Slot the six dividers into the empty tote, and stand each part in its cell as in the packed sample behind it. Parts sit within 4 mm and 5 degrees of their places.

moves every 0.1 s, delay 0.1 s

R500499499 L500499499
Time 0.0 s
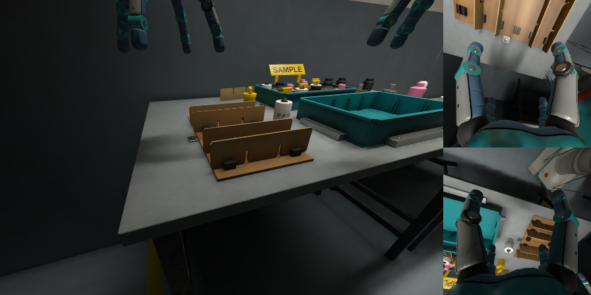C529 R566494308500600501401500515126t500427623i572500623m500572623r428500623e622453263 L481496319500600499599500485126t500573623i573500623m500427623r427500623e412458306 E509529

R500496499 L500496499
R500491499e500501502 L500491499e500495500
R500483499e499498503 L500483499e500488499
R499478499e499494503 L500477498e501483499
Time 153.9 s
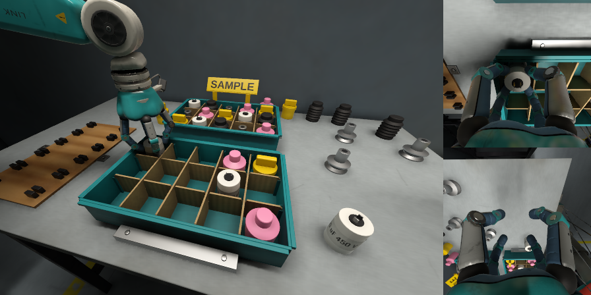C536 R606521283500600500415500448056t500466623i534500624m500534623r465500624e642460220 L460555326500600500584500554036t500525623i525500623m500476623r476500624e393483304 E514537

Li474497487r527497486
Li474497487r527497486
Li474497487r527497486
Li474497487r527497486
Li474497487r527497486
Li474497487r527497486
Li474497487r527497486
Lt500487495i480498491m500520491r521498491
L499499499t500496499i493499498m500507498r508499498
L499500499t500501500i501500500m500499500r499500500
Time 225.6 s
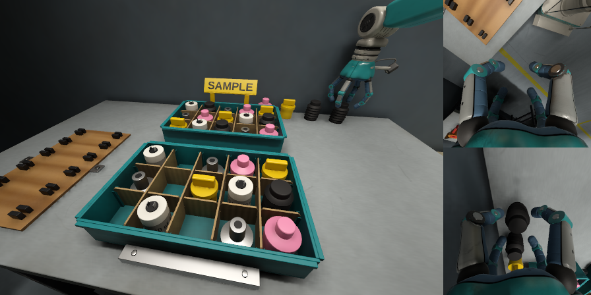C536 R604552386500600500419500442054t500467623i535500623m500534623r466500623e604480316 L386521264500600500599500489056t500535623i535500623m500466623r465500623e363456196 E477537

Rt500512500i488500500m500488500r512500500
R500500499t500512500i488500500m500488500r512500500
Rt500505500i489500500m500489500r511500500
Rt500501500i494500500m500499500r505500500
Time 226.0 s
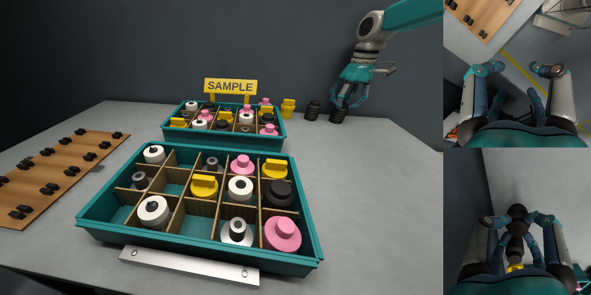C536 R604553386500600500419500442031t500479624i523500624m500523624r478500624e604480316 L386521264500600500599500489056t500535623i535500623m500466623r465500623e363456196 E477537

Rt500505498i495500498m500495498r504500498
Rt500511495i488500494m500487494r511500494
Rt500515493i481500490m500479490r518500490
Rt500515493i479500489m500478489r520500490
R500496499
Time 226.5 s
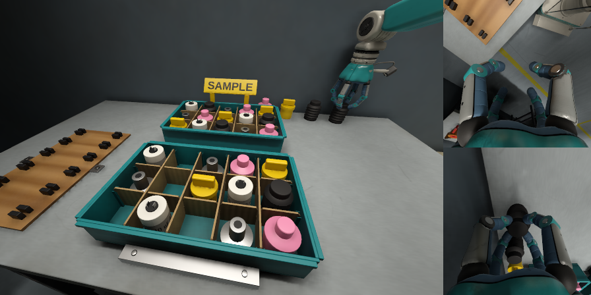C536 R605553386500600500419500442028t500481623i521500623m500523623r480500623e604480316 L386521264500600500599500489056t500535623i535500623m500466623r465500623e363456196 E477537

R500487500r519500491
R498476498
R489468490
R477465479e526468486
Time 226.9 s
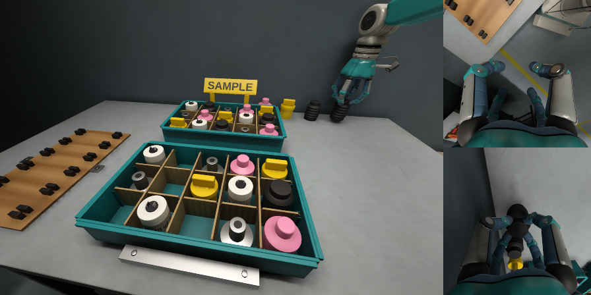C536 R604546385500600500419500442028t500481623i521500623m500523623r480500623e609474314 L386521264500600500599500489056t500535623i535500623m500466623r465500623e363456196 E477537

R466472468
R458482461
R453489458
R450492456
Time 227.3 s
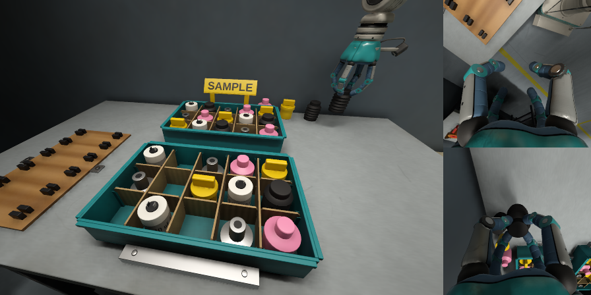C536 R588537372500600500419501442028t500481623i521500623m500523623r480500623e618464307 L386521264500600500599500489056t500535623i535500623m500466623r465500623e363456196 E477537

R449495455
R450495455e499493500
R450495455e495496504
R450495455e490498508
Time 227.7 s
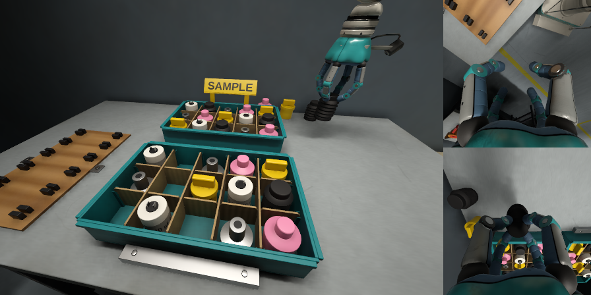C536 R567535352500600500419500442028t500481623i521500623m500523623r480500623e619462307 L386522264500600500599500489056t500535623i535500623m500466623r465500623e363456196 E477537

R450496455
R450495455
R451495455
R451495455
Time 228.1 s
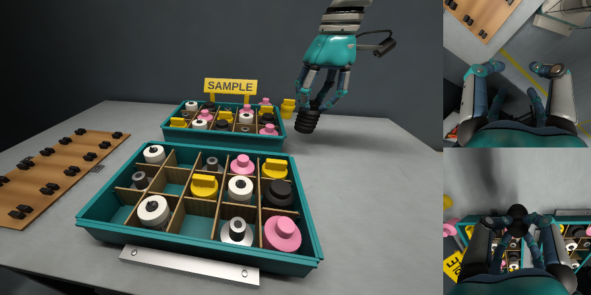C536 R545533333500600500419500442028t500481623i521500623m500523623r480500623e610463313 L386521264500600500599500489056t500535623i535500623m500466623r465500623e363456196 E477537

R450495455
R450495455e455508522
R451496456500500500500e448506521
R451496455
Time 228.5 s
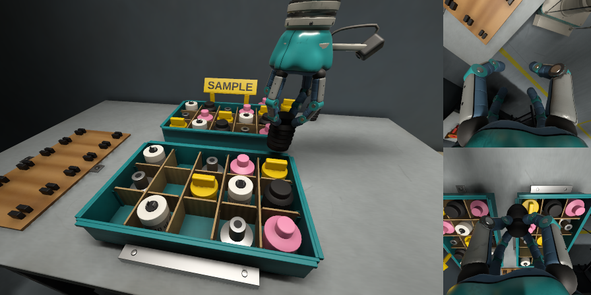C536 R524531314500600500419500441028t500481623i521500623m500523623r480500623e591465322 L386520264500600500599500489056t500535623i535500623m500466623r465500623e363455196 E477537

R450495455
R451497455
R455498459
R461500464
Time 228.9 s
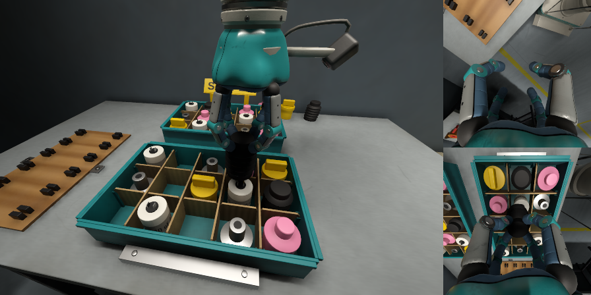C536 R503531294501600500419500441028t500481623i521500623m500523623r480500623e564470326 L386522264500600500599500489056t500535623i535500623m500466623r465500623e363456196 E477537

R470503471
R478505479500500501500
R487505488
R495504494
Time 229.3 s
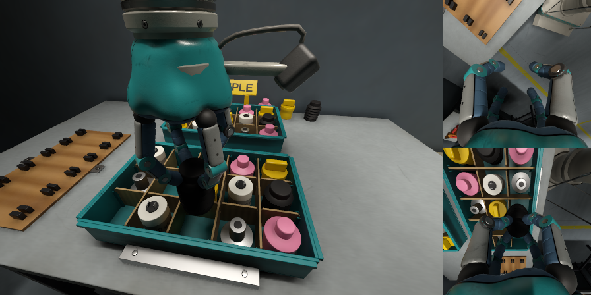C536 R491533283500600500419500441028t500481623i521500623m500523623r480500623e549473324 L386522264500600500599500489056t500535623i535500623m500466623r465500623e363456196 E477537

R499502498
hold
hold
hold
hold
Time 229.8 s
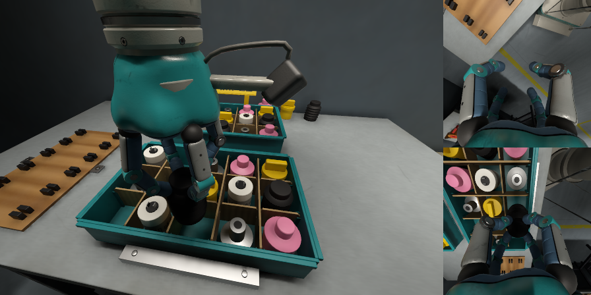C536 R490534283500600500419500442028t500481623i521500623m500523623r480500623e549474324 L386522264500600500599500489056t500535623i535500623m500466623r465500623e363456196 E477537

R502511500
R504524501i480501489r519501491
R503532501i480501489r519501491
R501534500i480501490r519501491
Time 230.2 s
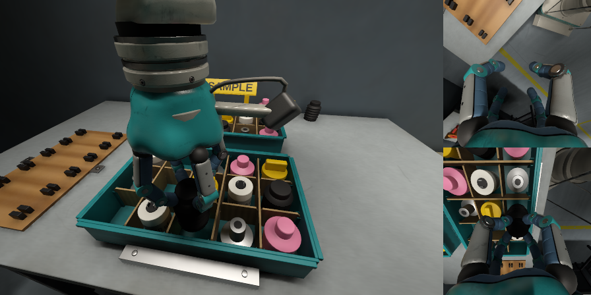C536 R491543283500600500419500442028t500481623i521500623m500523623r480500623e550479323 L386522264500600500599500489056t500535623i535500623m500466623r465500623e363456196 E477537

R500527499i480501490r519501491
R501516499i480501490r519501491
R501506499i480501490r519501491
Ri480501490r519501491
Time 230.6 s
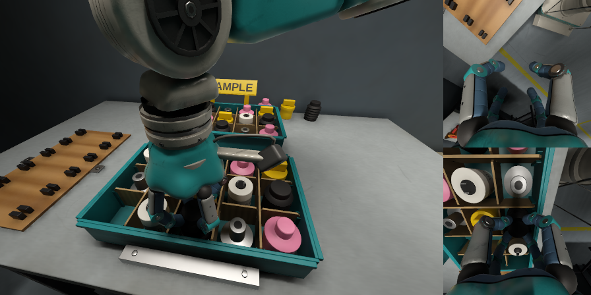C536 R491552283500600500419500441028t500481623i521500623m500523623r480500623e550485322 L386522264500600500599500489056t500535623i535500623m500466623r465500623e363456196 E477537

R500499499i480501490r519501491
Ri480502490r519502491
Ri480502490r519502491
Ri480502490r519502491
Ri480502490r519502491
Ri480502490r519502491
R500499500t500510496i485501493m500483493r514501494
Rt500504499i495500498m500494498r505500498
R500500500t500499500i501500500m500501500r499500500
R500500500t500498500i502500500m500502500r498500500
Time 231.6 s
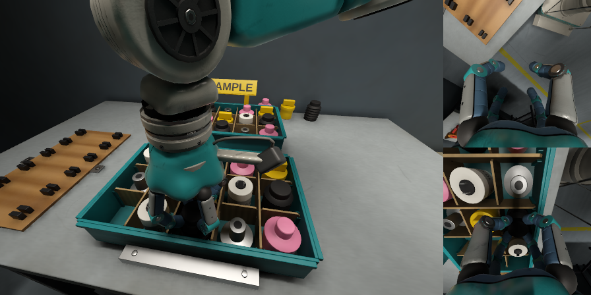C536 R491552283500600500419500442030t500480624i522500623m500523623r479500623e550485322 L386522264500600500599500489056t500535623i535500623m500466623r465500623e363456196 E477537

R500500500t500497500i503500500m500503500r497500500
Rt500497500i503500500m500503500r497500500
Rr498500500
Rt500497500i501500500m500500499
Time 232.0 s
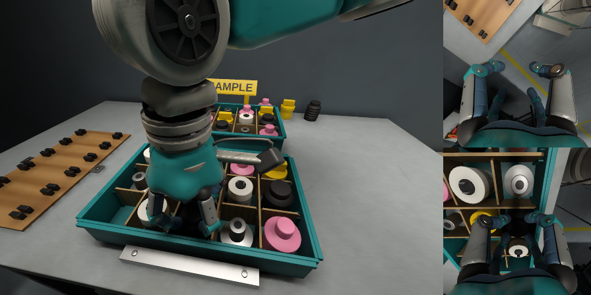C536 R490553284500600500419500442038t500476624i526500623m500527623r475500623e550485322 L386522264500600500599500489056t500535623i535500623m500466623r465500623e363456196 E477537

Rr499500500
R501497499t500496500i502500500m500501500r497500500
R501486500t500496499i504500500m500503500r495500500e499489502
R503475503r496500500
R515470517t500498500
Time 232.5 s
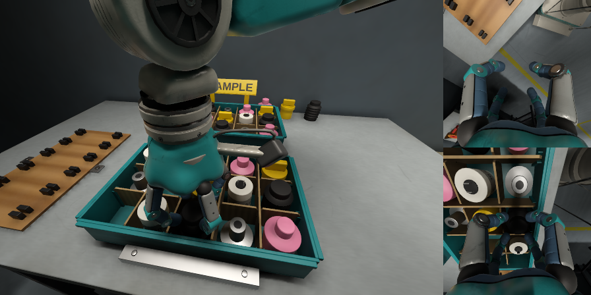C536 R491547284500600500419500442044t500471623i529500623m500528623r471500623e550481323 L386521264500600500599500489056t500535623i535500623m500466623r465500623e363456196 E477537

R529472532
R539481542m500501500
R542490547
R543496548501500499500
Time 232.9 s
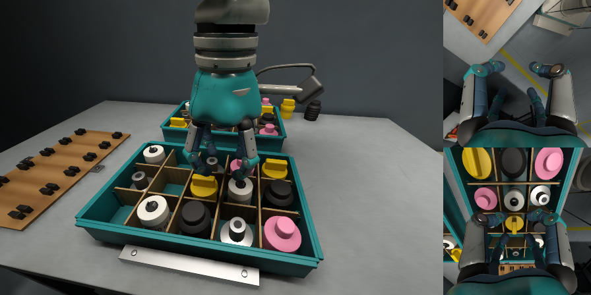C536 R506539301500600500419500442046t500470623i530500623m500529623r470500623e572472326 L386521264500600500599500489056t500535623i535500623m500466623r465500623e363456196 E477537

R544498549
R544500549
R544500549
R543500549501500500500e537489486
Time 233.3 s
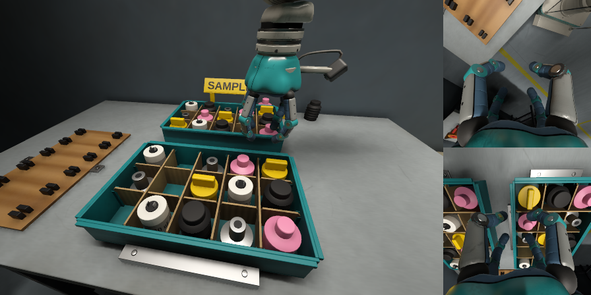C536 R524539323500600501419500442046t500470623i530500623m500530623r470500623e594468321 L386521264500600500599500489056t500535623i535500623m500466623r465500623e363456196 E477537

R544499549
R544499549
R544500549
R543500549
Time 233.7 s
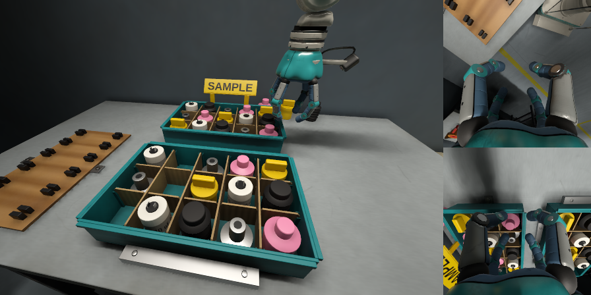C536 R543540345500600501419501442046t500470623i530500623m500530623r470500623e606466316 L386522264500600500599500489056t500535623i535500623m500466623r465500623e363456196 E477537

R543500548501500499500
R544499548
R544500548
R543500548501499500500e495505503
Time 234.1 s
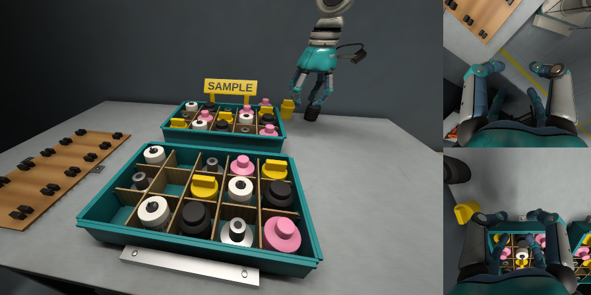C536 R562540366500600502419501442046t500470623i530500623m500530623r470500623e609467314 L386522264500600500599500489056t500535623i535500623m500466623r465500623e363456196 E477537

R542501547e490505506
R538502543
R533504536
R526506528
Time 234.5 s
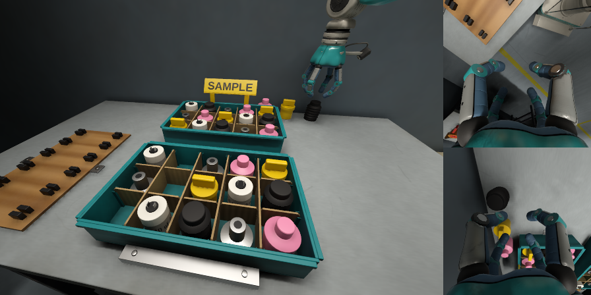C536 R578541385500600502419501441046t500470623i530500623m500530623r470500623e603471318 L386521264500600500599500489056t500535623i535500623m500466623r465500623e363456196 E477537

R518507520
R510506511
R505503504
R502501500
